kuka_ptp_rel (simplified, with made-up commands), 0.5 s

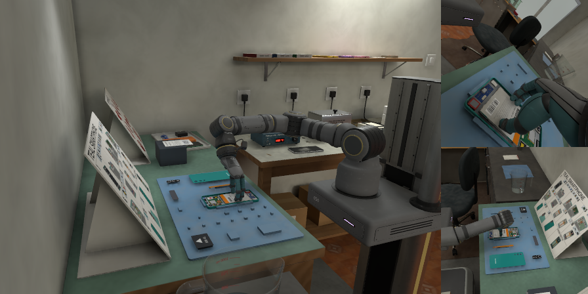R joints 75 88 94 92 -52 82 -73, 456 -72 25, 1 1 -100, 2 100 1, 38, tips 13 15 104, 18 65 105, 3 65 105. Torso joints 514. Base. Camera 804 749 452, -32 -90 -30, -94 33 1

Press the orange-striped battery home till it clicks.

PTP_REL {A1 -0.64, A2 0.06, A3 -0.07, A4 -0.89, A5 0.39, A6 0.87, A7 -0.69}
GRIP(42.0)
SET_thumb({thumb_x 0.1, thumb_y -2.4, thumb_z 0.6})
